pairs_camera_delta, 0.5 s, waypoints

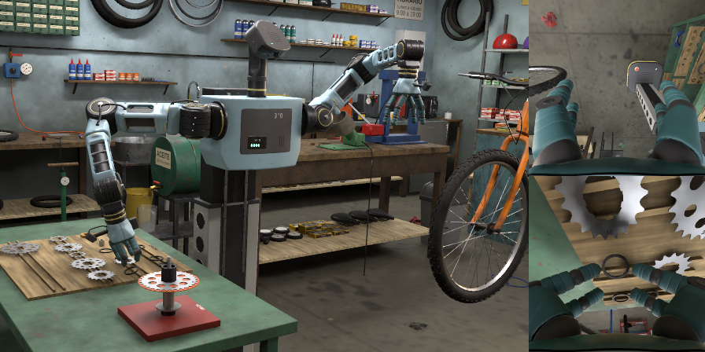R -377 244 1729, 19 92 33, -47 -21 86, 34, tips 19 -26 110, 19 25 110, -19 25 110, -19 -25 110. L 447 -178 1979, -4 98 17, -82 7 -57, 112, tips 19 66 131, 19 -66 131, -19 -66 131, -19 66 131. Base. Camera 595, 4 -98 -17

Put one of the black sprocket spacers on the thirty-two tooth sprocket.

R: position x=+6 y=+29 z=+8 rotation rx=+0.1 ry=-2.1 rz=-2.7 thumb thumb_x=+0 thumb_y=+0 thumb_z=+0 index index_x=+0 index_y=+0 index_z=+0 middle middle_x=+0 middle_y=+0 middle_z=+0 ring ring_x=+0 ring_y=+0 ring_z=+0 | L: position x=+0 y=+0 z=+0 | base forward=+0 left=+0 turn_left=+0.0
